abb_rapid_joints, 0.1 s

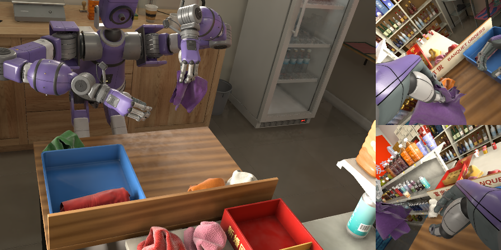R joints 129 52 -95 116 80 -17 90, 528 19 256, -13 91 -39, 99 14 1, 27, tips 15 26 124, 21 67 125, 4 68 125, -13 67 122. L joints 154 49 -83 105 91 -89 47, 512 154 353, 0 0 -100, -98 18 0, 0, tips 14 -37 126, 22 -51 126, 3 -52 127, -13 -48 122. Torso joints 339. Base. Camera 1634 -404 927, -75 41 -52, 39 91 16
T_ROB_R: MoveAbsJ [128.8,52.5,-94.8,115.6,80.0,-16.8,89.6], vmax, fine, tool0;
T_ROB_R: g_MoveTo 26.6;
T_ROB_R: Set_thumb [15.1,26.1,124.4];
T_ROB_R: Set_index [20.9,67.0,125.2];
T_ROB_R: Set_middle [3.9,68.3,125.2];
T_ROB_R: Set_ring [-12.8,67.0,122.0];
T_ROB_L: MoveAbsJ [153.5,49.1,-82.5,105.1,90.9,-88.8,47.4], vmax, fine, tool0;
T_ROB_L: g_MoveTo 0.0;
T_ROB_L: Set_thumb [14.0,-37.3,126.4];
T_ROB_L: Set_index [22.4,-51.5,126.0];
T_ROB_L: Set_middle [3.2,-51.5,126.7];
T_ROB_L: Set_ring [-12.7,-47.7,121.8];
Set_torso [338.5];
Set_base [0.0,0.0,0.0];

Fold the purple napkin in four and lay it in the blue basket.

T_ROB_R: MoveAbsJ [117.7,50.7,-83.8,119.4,55.1,-19.2,113.1], vmax, fine, tool0;
T_ROB_R: g_MoveTo 23.3;
T_ROB_R: Set_thumb [15.0,27.7,124.3];
T_ROB_R: Set_index [21.0,65.8,124.8];
T_ROB_R: Set_middle [3.9,66.8,125.2];
T_ROB_R: Set_ring [-12.8,65.0,121.9];
T_ROB_L: Set_thumb [17.1,-63.2,117.4];
T_ROB_L: Set_index [20.0,-38.6,121.4];
T_ROB_L: Set_middle [4.7,-43.1,122.6];
T_ROB_L: Set_ring [-12.6,-47.3,121.6];
Set_base [0.0,0.1,0.0];
